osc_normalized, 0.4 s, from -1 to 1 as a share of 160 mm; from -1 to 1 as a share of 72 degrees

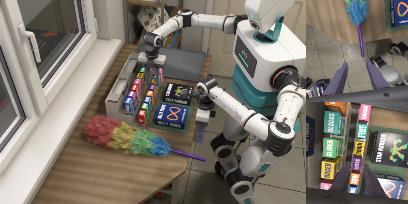R 504 -243 123, 0 0 -100, -89 45 0, 38. L 397 222 197, 0 0 -100, -45 -89 0, 50. Base. Camera 784 1121 1255, -15 -72 -67, -98 21 -1

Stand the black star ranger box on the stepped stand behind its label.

[-0.001, -0.002, 0.298, 0.000, 0.000, 0.000, 0.41, 0.000, 0.000, 0.000, 0.000, 0.000, 0.000, 0.21, 0.000, 0.000, 0.000]
